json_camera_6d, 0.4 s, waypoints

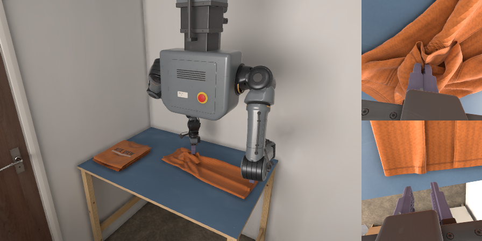R 401 324 1347, 1 93 37, 55 -31 78, 30. L 88 220 1695, 1 93 37, 3 37 -93, 4. Base. Camera 892, -1 -93 -37
{"right": {"position": [0.401, 0.324, 1.347], "rotation": [-0.837, -0.189, 0.514, 0.547, -0.314, 0.776], "gripper": 0.030}, "left": {"position": [0.088, 0.220, 1.695], "rotation": [1.000, -0.018, 0.021, 0.026, 0.367, -0.930], "gripper": 0.004}, "base": [0.000, 0.000, 0.000]}

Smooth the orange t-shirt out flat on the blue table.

{"right": {"position": [0.401, 0.324, 1.347], "rotation": [-0.837, -0.190, 0.513, 0.547, -0.314, 0.776], "gripper": 0.030}, "left": {"position": [0.098, 0.238, 1.710], "rotation": [0.992, -0.053, 0.112, 0.124, 0.362, -0.924], "gripper": 0.000}, "base": [0.000, 0.000, 0.000]}
